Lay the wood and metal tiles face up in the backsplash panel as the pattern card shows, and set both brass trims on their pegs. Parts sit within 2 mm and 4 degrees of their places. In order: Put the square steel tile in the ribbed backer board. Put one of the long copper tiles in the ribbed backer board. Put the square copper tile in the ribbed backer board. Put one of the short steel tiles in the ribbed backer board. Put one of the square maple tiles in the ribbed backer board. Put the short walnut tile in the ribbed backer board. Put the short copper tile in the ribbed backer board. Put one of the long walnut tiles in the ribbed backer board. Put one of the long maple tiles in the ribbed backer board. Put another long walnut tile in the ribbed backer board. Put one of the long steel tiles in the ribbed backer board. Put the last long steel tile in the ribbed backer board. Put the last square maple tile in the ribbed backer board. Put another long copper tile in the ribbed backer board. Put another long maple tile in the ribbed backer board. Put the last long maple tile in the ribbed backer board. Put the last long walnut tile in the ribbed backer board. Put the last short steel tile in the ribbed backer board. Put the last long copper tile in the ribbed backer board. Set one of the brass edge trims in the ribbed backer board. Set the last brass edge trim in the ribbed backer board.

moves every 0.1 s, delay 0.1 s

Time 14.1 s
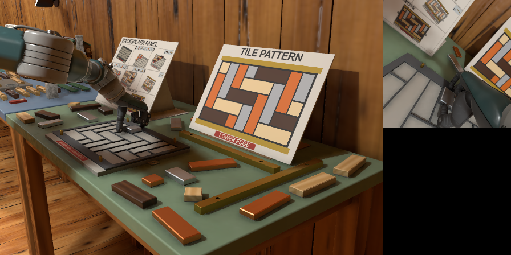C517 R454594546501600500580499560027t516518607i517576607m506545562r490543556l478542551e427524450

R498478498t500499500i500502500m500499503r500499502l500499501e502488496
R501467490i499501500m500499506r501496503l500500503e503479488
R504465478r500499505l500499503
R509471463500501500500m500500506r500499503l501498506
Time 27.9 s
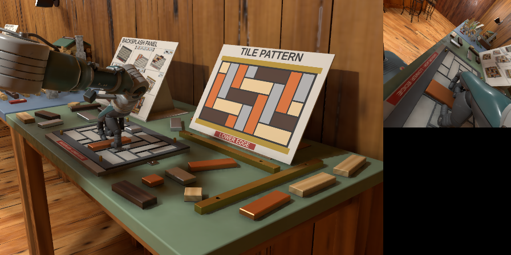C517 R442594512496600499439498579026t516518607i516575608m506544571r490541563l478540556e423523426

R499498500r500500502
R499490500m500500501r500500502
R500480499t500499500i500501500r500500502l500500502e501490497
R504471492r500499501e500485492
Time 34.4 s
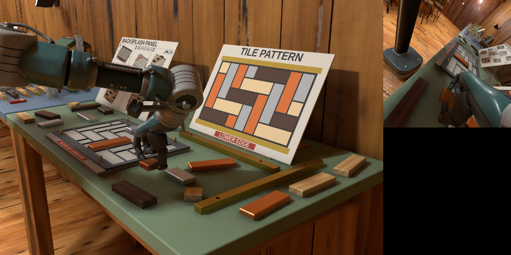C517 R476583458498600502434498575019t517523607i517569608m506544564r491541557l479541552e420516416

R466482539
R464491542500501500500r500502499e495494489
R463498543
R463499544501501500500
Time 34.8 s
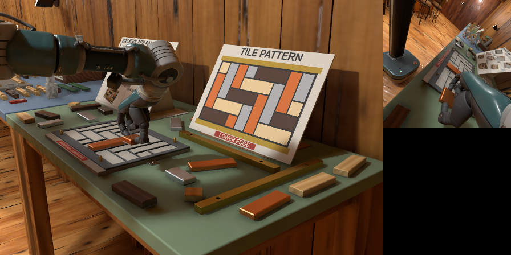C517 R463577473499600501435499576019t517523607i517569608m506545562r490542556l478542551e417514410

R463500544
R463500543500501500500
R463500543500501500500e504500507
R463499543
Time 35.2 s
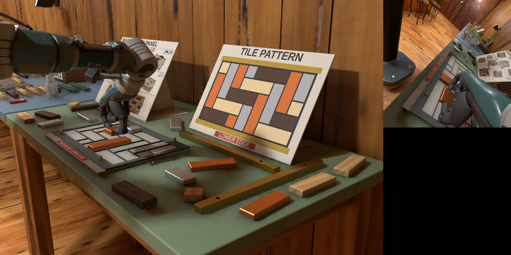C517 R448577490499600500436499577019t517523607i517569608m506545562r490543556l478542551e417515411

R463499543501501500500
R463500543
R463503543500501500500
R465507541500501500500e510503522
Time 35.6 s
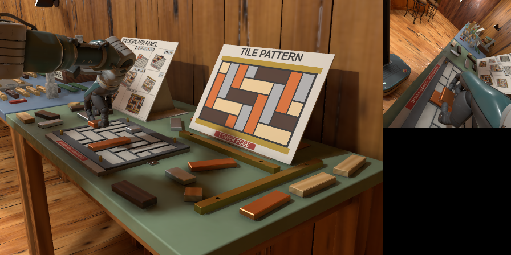C517 R433577508499600501437499578019t517523607i517569608m506545562r490543556l478542551e421516418

R470515534
R478520525
R486521514500501500500
R494517507
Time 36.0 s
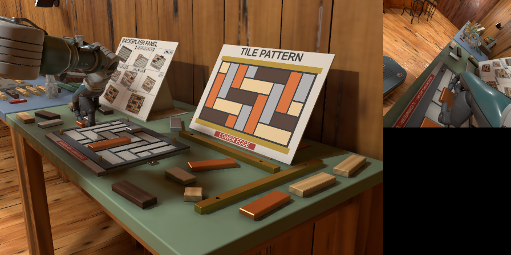C517 R422583520499600501438499578019t517523607i517569608m506545562r490543556l478542551e423519425

R497511502
R498506501
R498503500
R499501500
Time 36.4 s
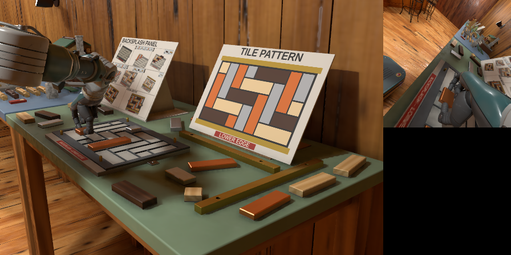C517 R422588521499600501438499579019t517523607i517569608m506545562r490543556l478542551e423521426

hold
hold
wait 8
R500504501
R500508501500499500500
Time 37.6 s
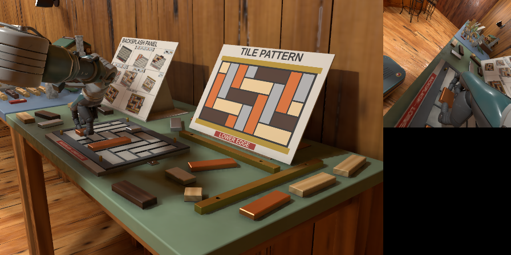C517 R422588521499600501438499579019t517523607i517569608m506545562r490543556l478542551e423521426

R499511501
R499510501
R499509500
R499506500
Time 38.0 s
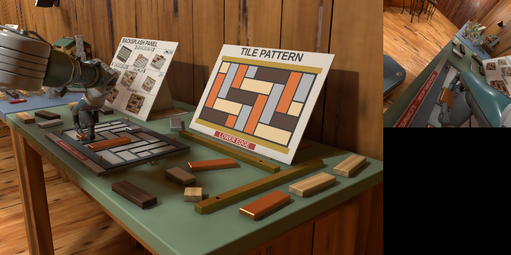C517 R422592521499600501438499578019t517523607i517569608m506545562r490543556l478542551e423523427

R499504501
R499502501t501510497i502490497
Rt500503499i500496499
Rt500499500i500501500
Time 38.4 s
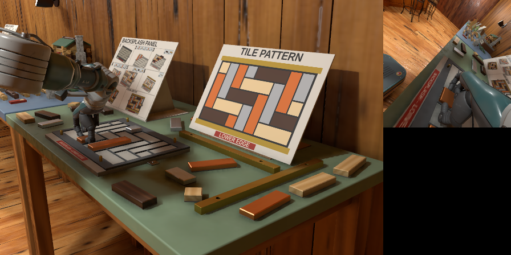C517 R422594521499600501438499578020t517523607i517570608m506545562r490543556l478542551e423524427

hold
Rt499497500i500502500
Rt499497500i500502500
R498500500t499496500i499504500
Rt498496500
Rt500499500m500499504r500499502l500499502
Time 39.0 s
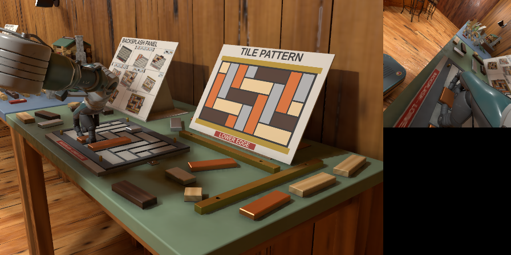C517 R422594521499600501438499578026t516518607i516574608m506545562r490543556l478542551e423524427

Rt500501500m500499506r500498506l500498505
Rm500500507r500499505l500499504
Rm500500506
Rm500500506r500498503l500500502
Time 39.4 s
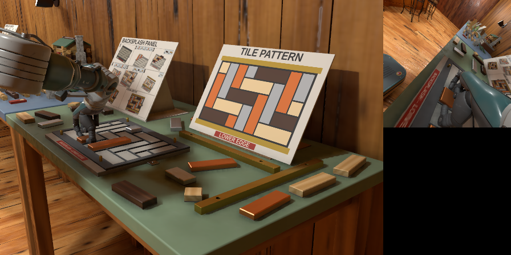C517 R422594521499600501438499578026t516518607i516575608m506544569r490541561l478540555e423524427

Rr500498504
hold
R499498501r500500502l501500502
R498490501r500501501
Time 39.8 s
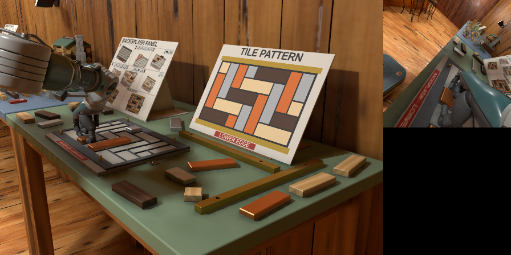C517 R422594521499600501438499578026t516519607i516575608m506544574r490539565l478540557e423524427

R497479503t500499500i500502500r500501501
R492470510500498500500l500500501e504488504
R485467519500497500500l500499501e507486513
R476474531500496500500e509491525
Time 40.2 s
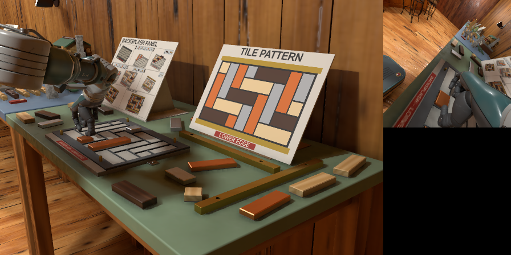C517 R420585524499600501436498577027t516518607i516576608m506544574r490540566l479540559e425519429

R469484540500495500500e510496536
R465494545500495500500
R465498546500496500500
R465500545500496500500
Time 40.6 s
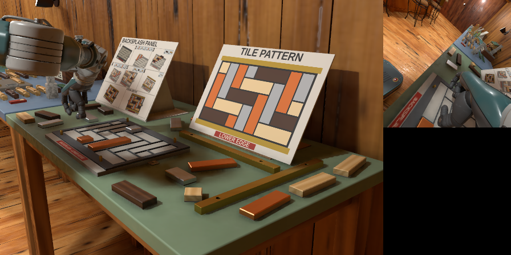C517 R410580537499600501432499573028t516518607i516577608m506544574r490540566l478539559e427519441

R465500545501495500500e501503548
R465500545501495500500e498503549
R466500545501496500500e495502550
R466502545500496500500e492504549
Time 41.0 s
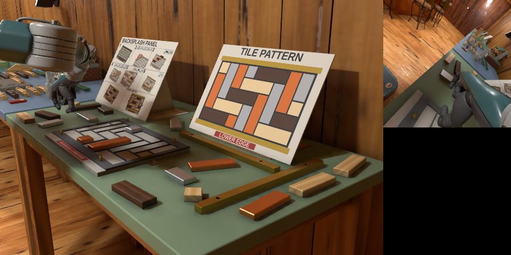C517 R394580558498600501427498568028t516518607i516577608m506544574r490540566l478539559e427520466

R467505544501496500500e488507550
R471511537501496500500e487510541
R477517529501497500500
R486519517501497500500
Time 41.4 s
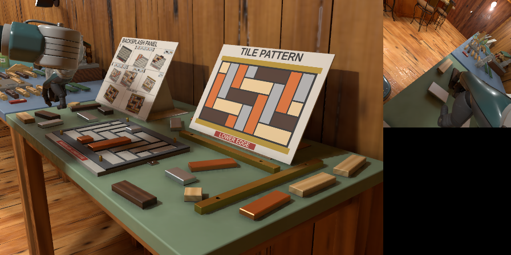C517 R383582573498600501424498564028t516518607i516577608m506544574r490540566l478539559e423522480

R493517508
R498511502
R498506500500500499500
R499502500
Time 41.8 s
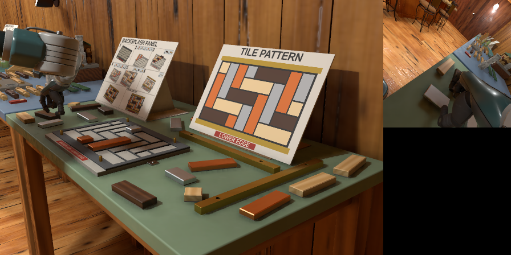C517 R379589577498600502422497562028t516518607i516577608m506544574r490540566l478539559e420527486

hold
hold
hold
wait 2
R499506500500504500500
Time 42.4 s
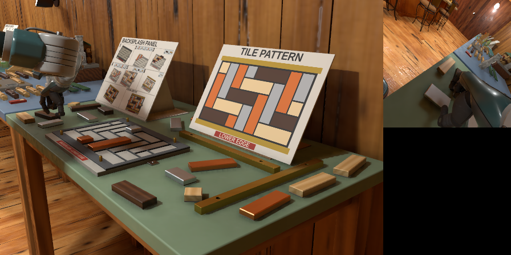C517 R380589577498600501422498562028t516518607i516577608m506544574r490540566l478539559e420527486

R499512500500507500500
R499515499500507500500
R498514499500504500500
R498512499500502500500
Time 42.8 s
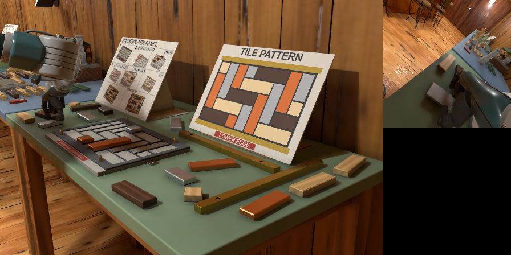C517 R380595577498600501427498569028t516518607i516577608m506544574r490540566l478539559e420529484

R499508500
R499504501
R499502501
hold
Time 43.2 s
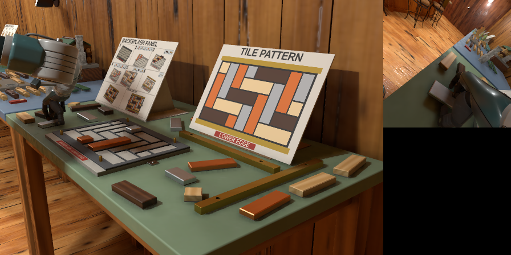C517 R379597577498600502428497569028t516518607i516577608m506544574r490540566l478539559e420531484

hold
Rt501503500i500497500
Rt501506500i501495500
Ri501495500
Ri500495500
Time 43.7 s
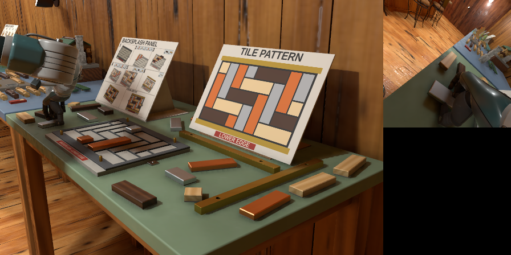C517 R380597577498600502428498569021t517522607i517572608m506544574r490540566l478539559e419531484

Rt499496500i500495500
Rt499498499i500498499
Rt500505498i501494497m500500498r500500498l500501498
Rt501511497i502491496m500500497r500500497l501500497
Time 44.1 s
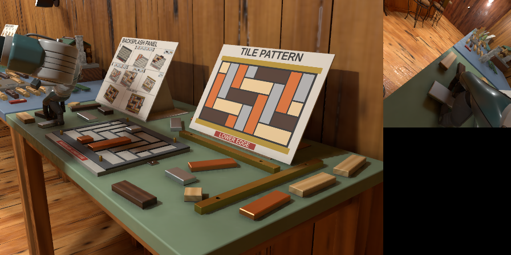C517 R380597577498600502428498569020t516521606i517569607m506544573r490540566l478539559e419531484

Rt501511497i502490496m500500497r500500497l501501497
Rt501512497i502488496m500500497r500500497l501501498
Ri502487495m500500497r500500497l501500498
Rm500500497r500500497l500500498
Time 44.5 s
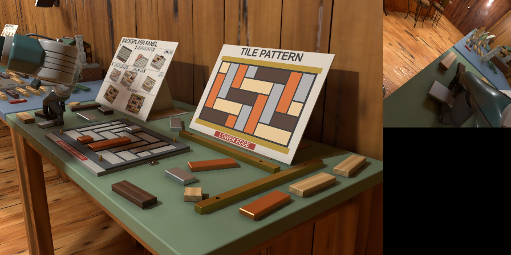C517 R380597577498600502428498569019t516522607i517569608m506544569r490540562l479540556e420531484

Rt502512496m500500497r500500497l500500498
hold
Rm500500497r500501497l500501498
R498501499
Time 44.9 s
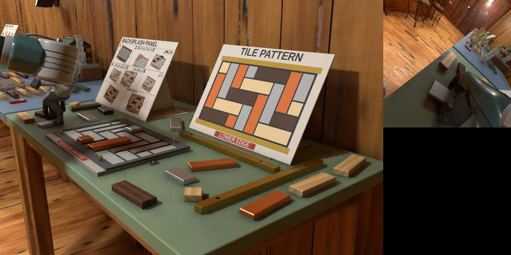C517 R380597577498600502428498569019t517523607i518569608m506544566r490540559l479540553e420531484

Rt501512496m500500497l500501498
Rm500501498r499501499
R499501500
hold
Rr500501499
R499496500
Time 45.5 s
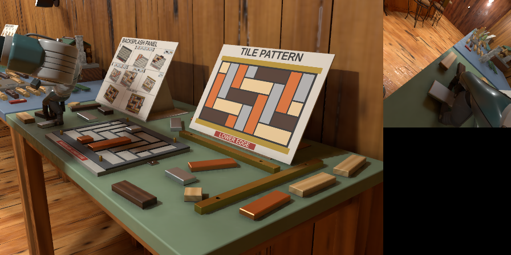C517 R379597577498600502428498569019t517523607i518569608m506545563r490542557l478541551e420531484

R499486500e503490500
R501472498500501500500e507480497
R504460493499502499500
R513459484497502498500
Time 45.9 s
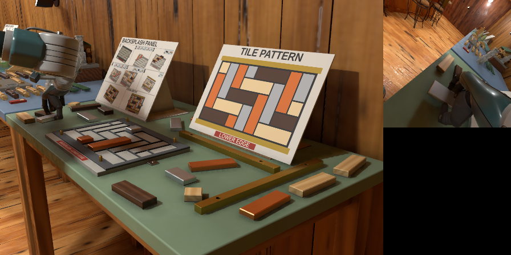C517 R381588576499600501429498570019t517523607i518569608m506545563r490542556l478541551e422524483

R523465474497502497500
R532477465496502497500
R536489459496503498500e511488460
R537497458496503498500e508492460
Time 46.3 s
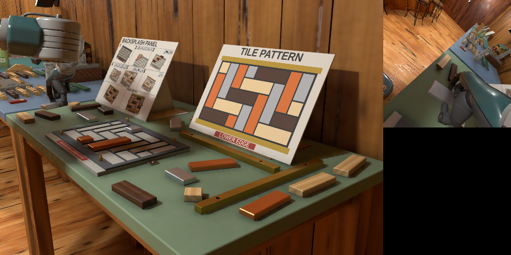C517 R393578563503600496431504572019t517523607i518569608m506545563r490542556l478541551e427516470

R537500458496503498500e506493459
R537499458496502498500e504493460
R537499458496502497500
R537499458496502497500
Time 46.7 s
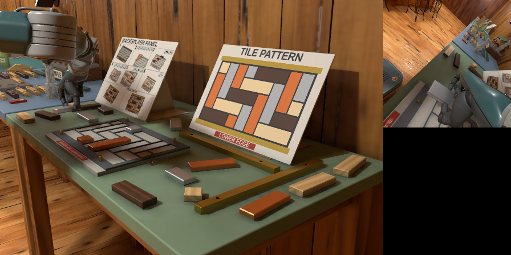C517 R409578545506599492434510574019t517523607i518569608m506545563r490542556l478541551e429513453

R537499459496503498500
R537501458496503498500e496497466
R538503459496503497500e496494471
R534508463496502497500
